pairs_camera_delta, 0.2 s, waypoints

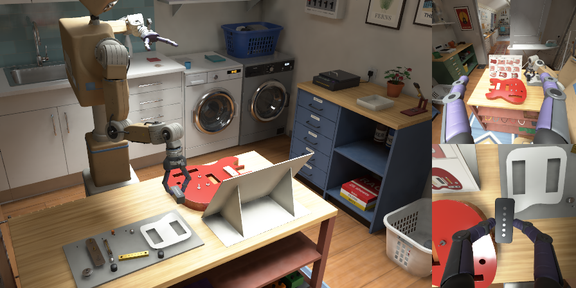R -152 183 1530, 6 96 28, -90 17 -40, 28, tips 0 -22 146, 0 23 146. L -253 -456 1825, 60 55 -58, -78 27 -56, 126, tips 0 75 146, 0 -74 147. Base. Camera 979, 3 -89 -46

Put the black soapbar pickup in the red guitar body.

R: position x=+77 y=-45 z=+94 rotation rx=+0.4 ry=-4.0 rz=-2.5 grip=-15 thumb thumb_x=+0 thumb_y=+15 thumb_z=-5 index index_x=+0 index_y=-22 index_z=-8 | L: position x=+0 y=+0 z=+0 rotation rx=-0.1 ry=+0.0 rz=+0.1 | base forward=-1 left=+0 turn_left=+0.0
